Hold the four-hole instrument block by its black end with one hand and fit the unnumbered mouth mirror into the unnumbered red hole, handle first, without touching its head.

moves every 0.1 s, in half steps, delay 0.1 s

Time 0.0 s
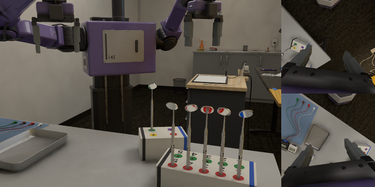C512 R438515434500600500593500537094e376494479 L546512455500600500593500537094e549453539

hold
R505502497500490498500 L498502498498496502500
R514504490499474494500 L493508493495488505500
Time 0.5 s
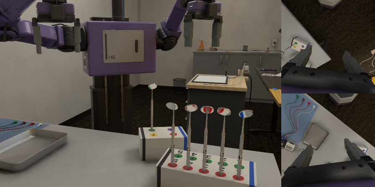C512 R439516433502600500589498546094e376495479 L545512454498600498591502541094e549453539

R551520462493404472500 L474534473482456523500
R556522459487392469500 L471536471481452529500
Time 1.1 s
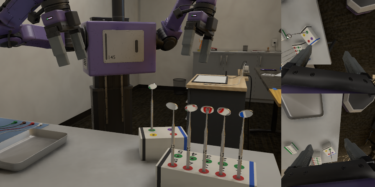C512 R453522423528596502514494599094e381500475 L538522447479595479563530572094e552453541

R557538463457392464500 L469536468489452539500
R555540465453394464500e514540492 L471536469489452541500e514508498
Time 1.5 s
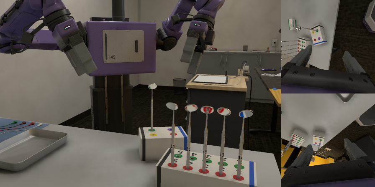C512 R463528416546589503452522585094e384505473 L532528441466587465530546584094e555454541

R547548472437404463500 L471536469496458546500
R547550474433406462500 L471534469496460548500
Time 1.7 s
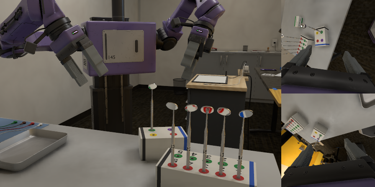C512 R467532414555584504433541561094e385509473 L530532439459581458512550586094e558457540

R544552477429410462500 L471534469497460550500
R542554479426414461500 L471534471499462551500
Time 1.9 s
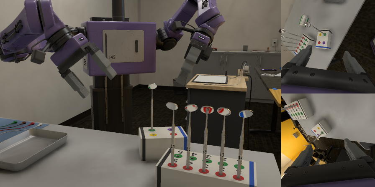C512 R471537411562578504425559530094e386513473 L527535436453574452494551586094e561460539

R540556482421418462500 L471534471501464553500
R537558484417422461500 L469534470503468553500
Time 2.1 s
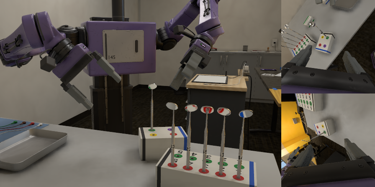C512 R475542409570571505429570495094e387516473 L524538433448567447476548584094e565464538

R533560485413426461500 L471532471503470555500
R532560489409430460500 L471532469505472556500
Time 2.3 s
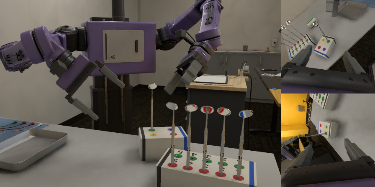C512 R478547408576564505442572461094e388521473 L522541430444559442460542582094e569469536

R528562491405436459500 L473532471504474558500
R527560495404440459500 L473532471506476558500
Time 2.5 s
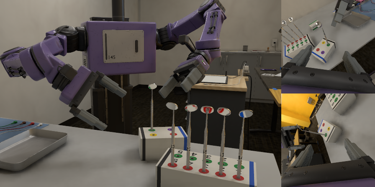C512 R481552407583556506462563432094e390525474 L519544428439550438447533578094e573477534

R523558496407448462500 L476528474505480556500
R520552499414456467500e517534507 L478524476505482552500
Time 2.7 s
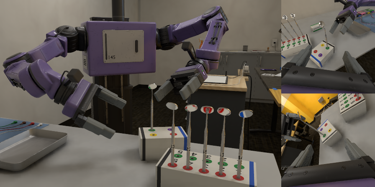C512 R484557406588548506483542411094e391530475 L516547425436541435437520575094e577486533

R512542500431468474500e513524506 L485520481505488541500
R508530499448478481500e511516504 L488514486503492531500
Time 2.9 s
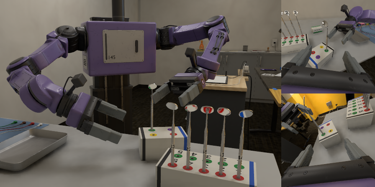C512 R485562406591541506498519402094e393534475 L514549423434532432431509572094e579495532

R504518501468488486500 L493508491501496518500
hold
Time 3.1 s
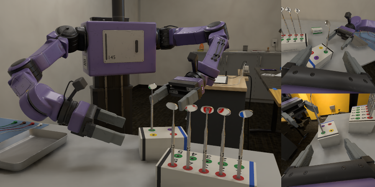C512 R486565406593537506505504400094e394536476 L513550422433528431429502570094e579501532

hold
hold
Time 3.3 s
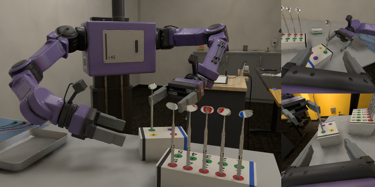C512 R486565406594535506506500400094e395537476 L513551422432526431429500570094e579504532

R504500501
R516506501
R535510500500498500500
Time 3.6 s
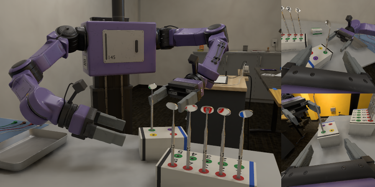C512 R486565406594535506506500400094e395537476 L513550422432526431429500570094e579504532

R555518501
R569522502
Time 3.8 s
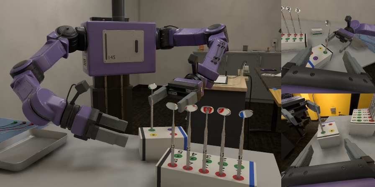C512 R488566406594535506507500400094e397537476 L513550422432526431429500570094e579504532

R572526504
R566524505
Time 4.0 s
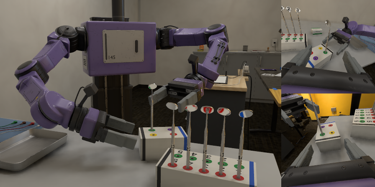C512 R494568406594535507508500400094e402538475 L513550422432526431429500570094e579504532

R552518505
R536512504
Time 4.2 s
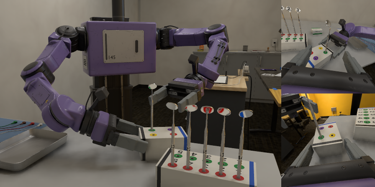C512 R501570406594535507508500400094e407538474 L513550422432526431429500570094e579504532

R518508501
R508504501
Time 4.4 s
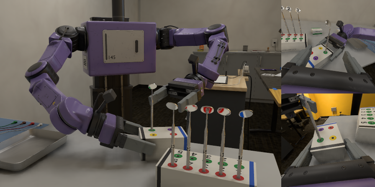C512 R504572407594535507508500400094e410539474 L513550422432526431429500570094e579504532

hold
R500500500500500500474
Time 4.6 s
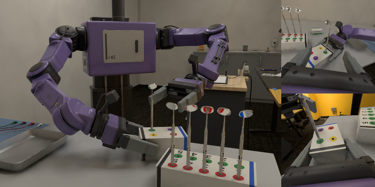C512 R505572407594535507507500400094e411539474 L513550422432526431429500570094e579504532

hold
hold
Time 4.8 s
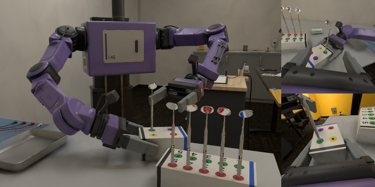C512 R505572407594535507507500400094e411539474 L513550422432526431429500570094e579504532

hold
hold
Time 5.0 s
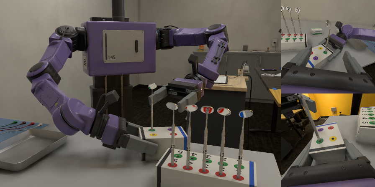C512 R505572407594535507507500400084e411539474 L513550422432526431429500570094e579504532

hold
L492502488500498500485
L480508474500498500460
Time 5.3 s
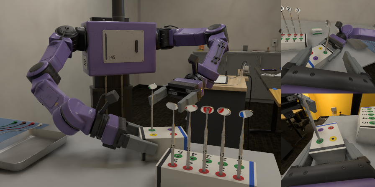C512 R505572407594535507507500400084e411539474 L513550422432526431429500570094e579504532

L466514460500498500464
L460516450500498500475
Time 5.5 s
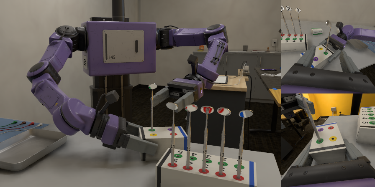C512 R505572407594535507507500400084e411539474 L512551420433526431428500570058e577505530

L458516448
L459514452500498500491
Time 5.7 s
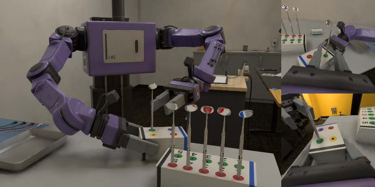C512 R505572407594535507507500400084e411539474 L508552416433526430428500569033e573506527

L468514464
L476510476
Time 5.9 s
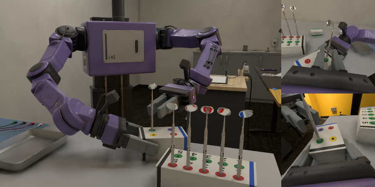C512 R505572407594535507507500400084e411539474 L505554411433526430428500569024e568508523

L488504486
hold
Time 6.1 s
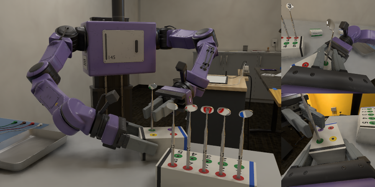C512 R505572407594535507507500400084e411539474 L502555409433526430428500569024e564509521

hold
L500500500500500500476
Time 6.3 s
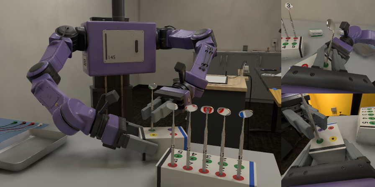C512 R505572407593535507507500400084e411539474 L501555408433526430428500569024e563509520

hold
hold
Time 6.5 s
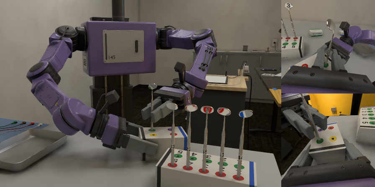C512 R505572407593535507507500400084e411539474 L501555408434526430427500569009e563509520

hold
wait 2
L500490500
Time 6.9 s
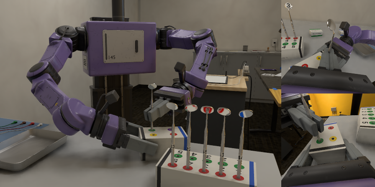C512 R505572407594535507507500400084e411539474 L501555408433526430428500569004e563509520

L500476500
L500454500
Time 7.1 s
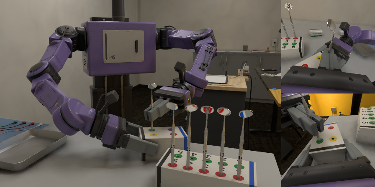C512 R505572407593535507507500400084e411539474 L501554408433526430428500569004e563509520

L500440500
L500436500
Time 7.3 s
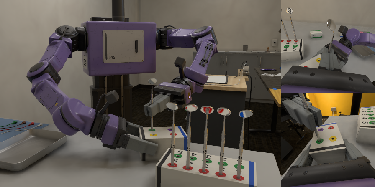C512 R505572407593535507507500400084e411539474 L501550408434526430427500569004e563507520

L500440500
L504452499
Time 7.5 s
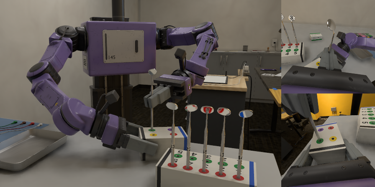C512 R505572407594535507507500400084e411539474 L501544408434526430427500569004e564503521

L509466497
L524480488
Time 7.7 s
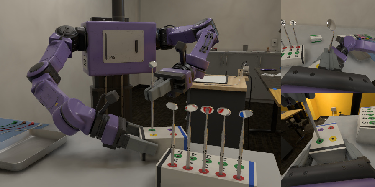C512 R505572407593535507507500400084e411539474 L502540408434526430427500569004e564499521

L542492479
L556498471
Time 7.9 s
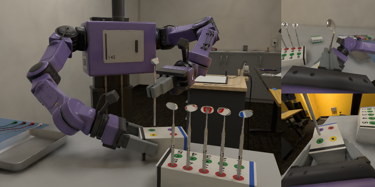C512 R505572407594535507507500400084e411539474 L504539406434526430427500569004e564498521

L560506470
L551508474
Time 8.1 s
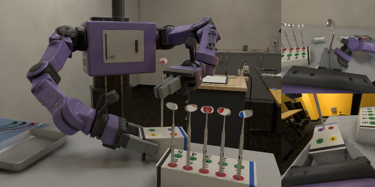C512 R505572407594535507507500400084e411539474 L509539404433526430428500569004e563498521

L536510482
L518506489
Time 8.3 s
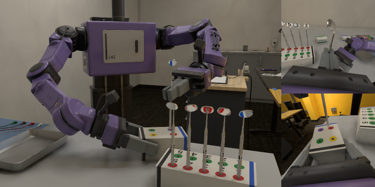C512 R505572407593535507507500400084e411539474 L514540401433526430428500569004e561500520

hold
hold
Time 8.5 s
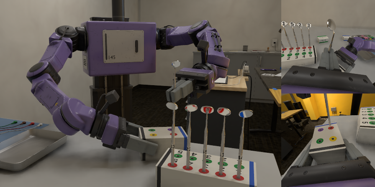C512 R505572407594535507507500400084e411539474 L515540400433526430428500569004e560501519

hold
hold
L500502500
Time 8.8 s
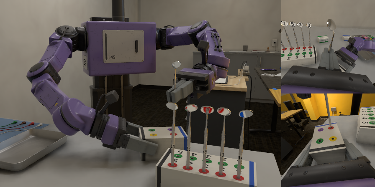C512 R505572407593535507507500400084e411539474 L515540400433526430427500569004e560502519

L500504500
L500508500
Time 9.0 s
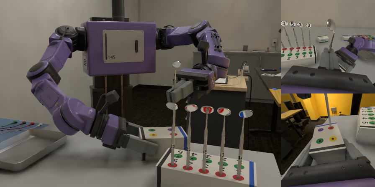C512 R505572407594535507507500400084e411539474 L515540400434526430427500569004e560502519

L500510500
L500512500
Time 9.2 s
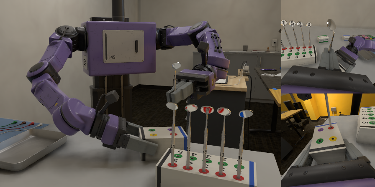C512 R505572407594535507507500400084e411539474 L515541400433526430428500569004e560502519

L500512500
L500514500
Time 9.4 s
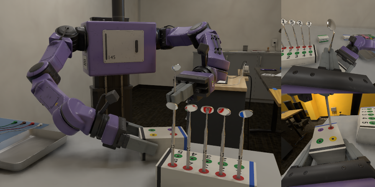C512 R505572407593535507507500400084e411539474 L515542400433526430428500569004e559503519

L500514500
L500514500
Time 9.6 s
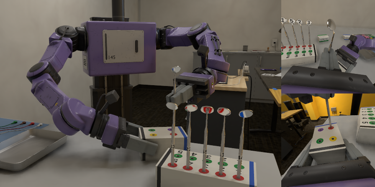C512 R505572407593535507507500400084e411539474 L515544400433526430428500569004e559504519

L500512500
L500512500
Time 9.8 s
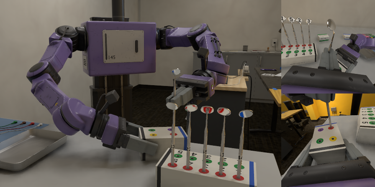C512 R505572407593535507507500400084e411539474 L515545400433526430428500569004e559505518

L500514500
L500514500
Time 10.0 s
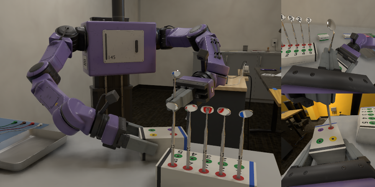C512 R505572407594535507507500400084e411539474 L515546400433526430428500569004e559506518

L500514500
L500512500
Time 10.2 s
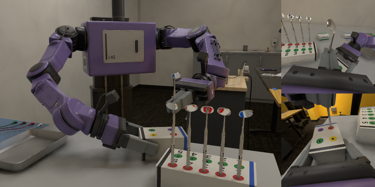C512 R505572407594535507507500400084e411539474 L515547400433526430428500569004e559506518

L500512500
L500514500
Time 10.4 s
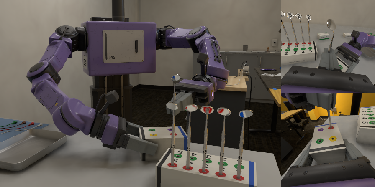C512 R505572407593535507507500400084e411539474 L515548400433526430428500569004e558507518

L500514500
L500514500
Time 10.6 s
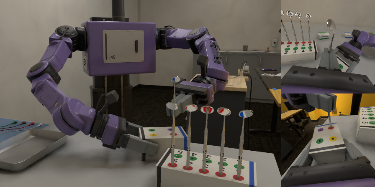C512 R505572407593535507507500400084e411539474 L515550400433526430428500569004e558508518

L500514500
L500514502
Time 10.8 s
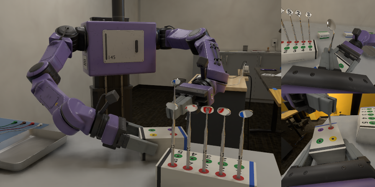C512 R505572407594535507507500400084e411539474 L515551400433526430427500569004e558509518

L500514502
L500514500
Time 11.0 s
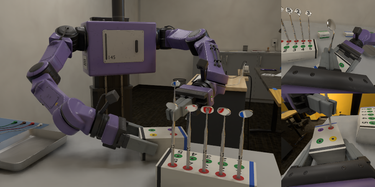C512 R505572407594535507507500400084e411539474 L515552400434526430427500569004e557510518

L500514500
L500514500
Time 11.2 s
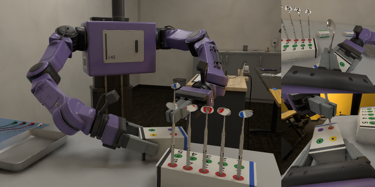C512 R505572407594535507507500400084e411539474 L515554400433526430428500569004e557511518

L500510500
L500506500
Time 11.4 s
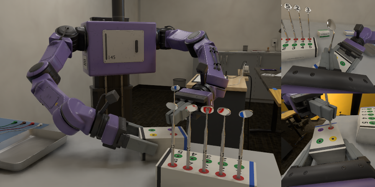C512 R505572407594535507507500400084e411539474 L515555400433526430428500569004e557512518

hold
hold
L500504500500500500522
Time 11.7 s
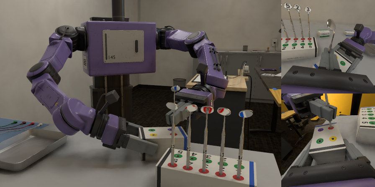C512 R505572407594535507507500400084e411539474 L515555400433526430428500569004e556512518

hold
hold
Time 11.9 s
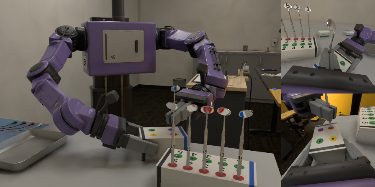C512 R505572407594535507507500400084e411539474 L515555400433526430428500569019e556512518

hold
R500500502500500500510 L503498505500500500509
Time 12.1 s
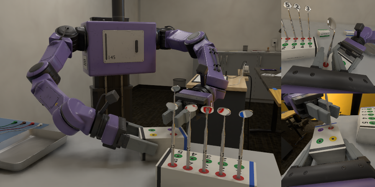C512 R505572407594535507507500400084e411539474 L515555400433526430428500569026e556513517

L509496510
L521492522500500500515
